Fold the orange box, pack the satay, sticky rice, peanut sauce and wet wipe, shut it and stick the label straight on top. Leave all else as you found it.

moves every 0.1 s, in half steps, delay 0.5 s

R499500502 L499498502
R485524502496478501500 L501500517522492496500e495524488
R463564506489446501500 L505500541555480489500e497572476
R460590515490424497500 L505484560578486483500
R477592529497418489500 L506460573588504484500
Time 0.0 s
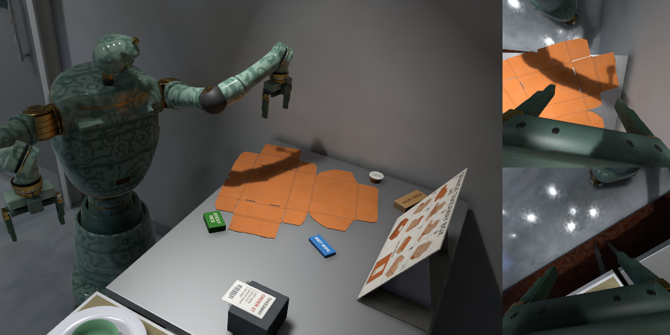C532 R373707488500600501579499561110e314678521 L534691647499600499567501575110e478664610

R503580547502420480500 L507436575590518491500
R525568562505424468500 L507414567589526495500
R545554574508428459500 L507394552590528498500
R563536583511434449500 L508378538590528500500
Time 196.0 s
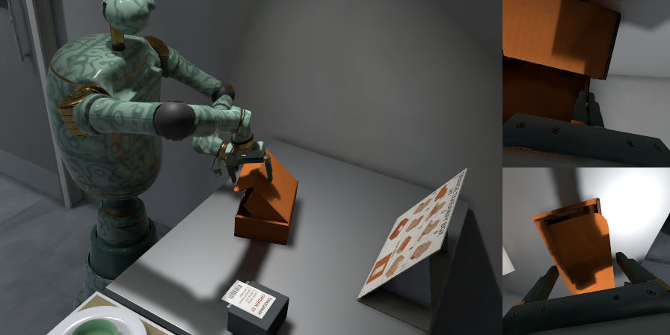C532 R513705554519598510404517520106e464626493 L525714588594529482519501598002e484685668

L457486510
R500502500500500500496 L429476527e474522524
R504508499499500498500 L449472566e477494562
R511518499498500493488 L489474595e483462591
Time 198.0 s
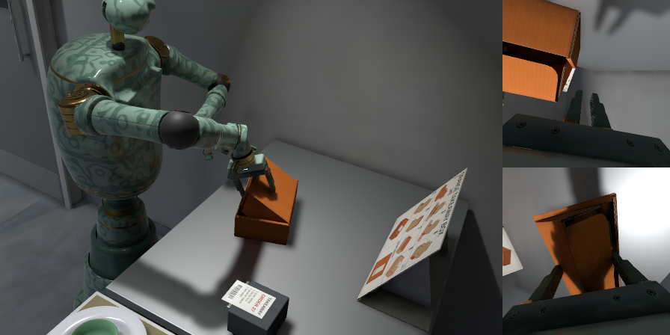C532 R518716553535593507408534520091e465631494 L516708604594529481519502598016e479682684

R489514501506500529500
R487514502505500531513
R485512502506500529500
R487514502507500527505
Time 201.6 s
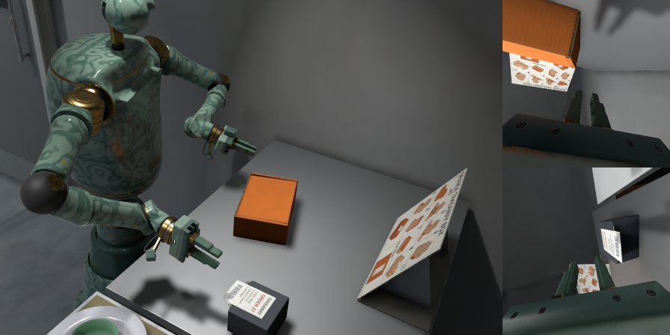C532 R492703462586518452485598509030e398650453 L516708604594529481519502598016e479682684

R501544502
R501566504500502500500e548522506
R501572504
R505560504
R508548500
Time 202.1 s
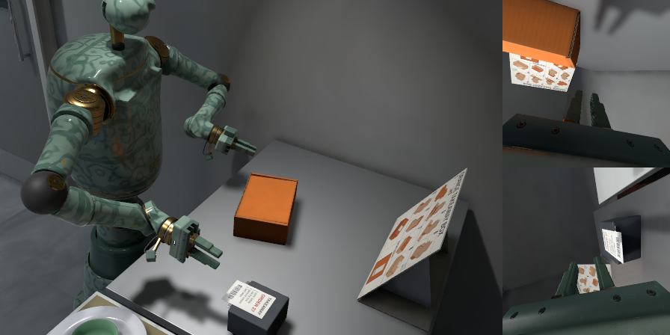C532 R492704462586517452485598509030e399651453 L516708604594529481519502598016e479682684

R512532495
R515518492
R518508489
R520504489
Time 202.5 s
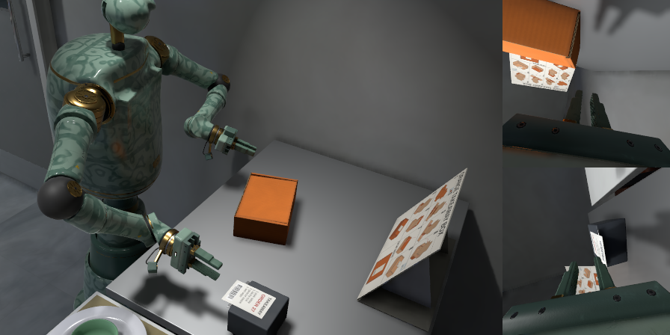C532 R493717463585517451485599509030e409657455 L516708604594529481519502598016e479682684

R520504489
R518504489
R513502491
R507500498
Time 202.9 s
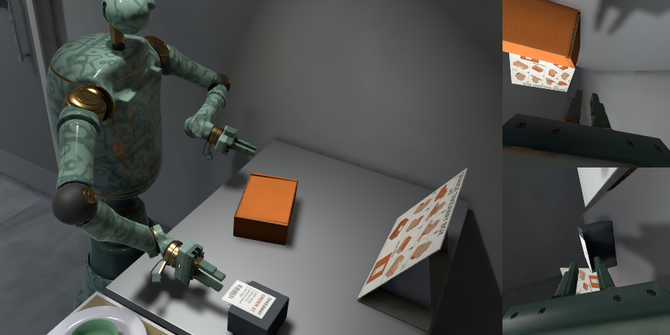C532 R496723461585517451485599509030e413659456 L516708604594529481519502598016e479682684

hold
hold
R498498499500500500470
hold
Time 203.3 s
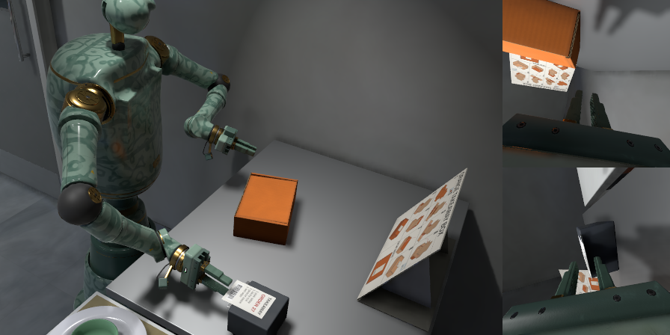C532 R500724459585517451485599509030e415660457 L516708604594529481519502598016e479682684

hold
hold
hold
hold
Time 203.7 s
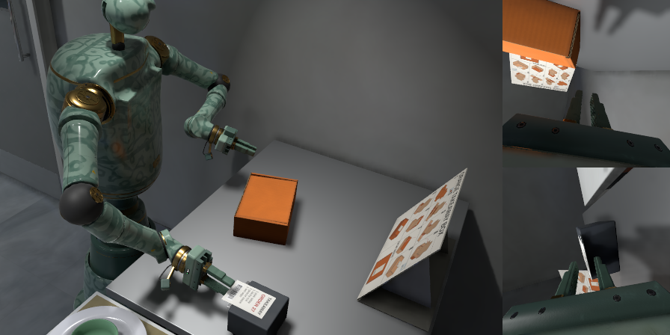C532 R500724459585517451485598509023e415660457 L516708604594529481519502598016e479682684

R498490501499500502500
R495478503
R493470504
R491466503e488478492
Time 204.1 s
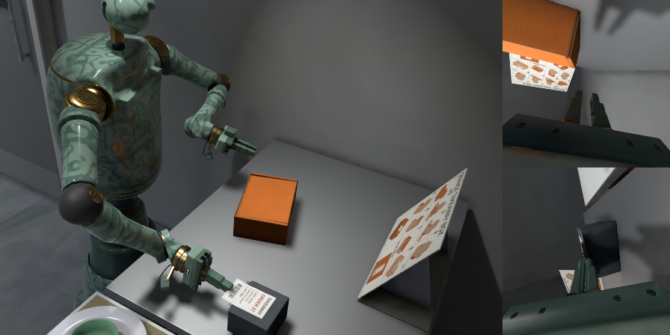C532 R500724459585517451486599509000e415660457 L516708604594529481519502598016e479682684

R487458509
R480448513
R475442515
R475444513
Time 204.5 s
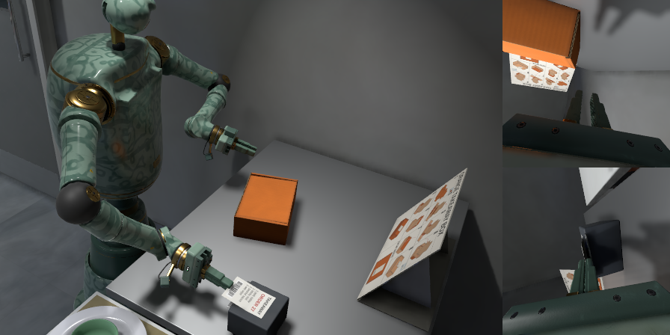C532 R500720459585518451485598509000e413658456 L516708604594529481519502598016e479682684

R485464508
hold
hold
hold
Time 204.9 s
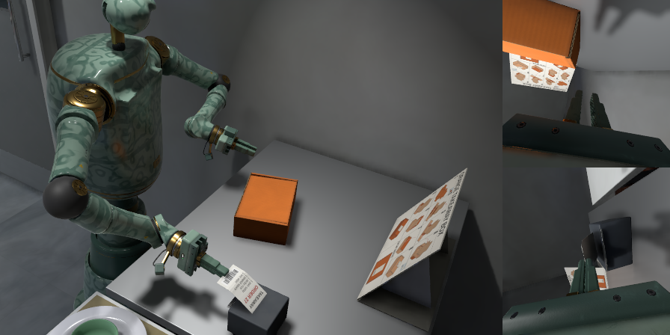C532 R495708462585518451485598509000e406653454 L516708604594529481519502598016e479682684

hold
hold
B497502495
B489508482
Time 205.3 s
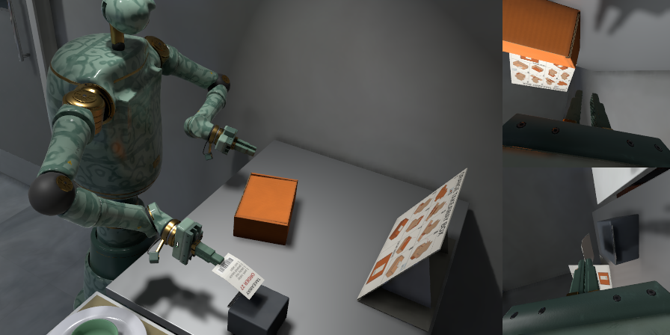C532 R494705462585518451485598509000e402651453 L516708604594529481519502598016e479682684

B480516465
B472523451
B469525447
B472522453
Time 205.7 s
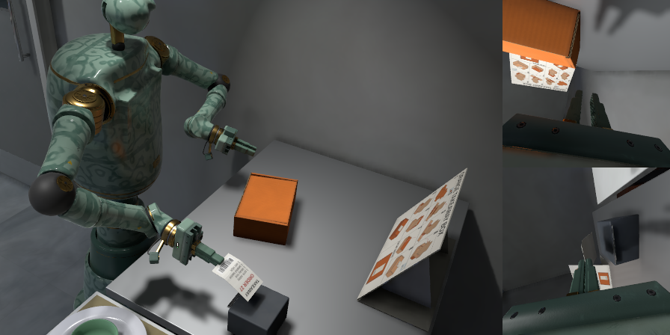C532 R493706462585518450485598509000e402651453 L516708603594529481519502598016e479682684

B480516466
B491508483
hold
hold
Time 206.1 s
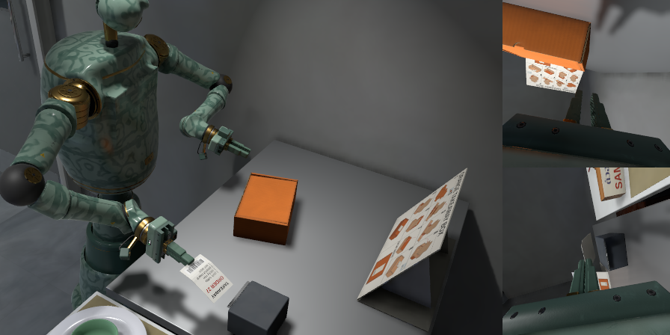C532 R467705462578517440486598511000e375651465 L507708599591529469532502595016e481682683

hold
hold
hold
hold
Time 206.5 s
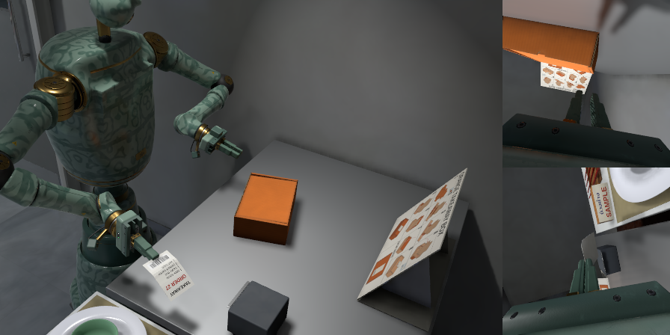C532 R454705463574517435487598511000e363651472 L503708597588529463538502593016e483682683

R500500500
hold
hold
R526498545500492500500 L514500488508508509484
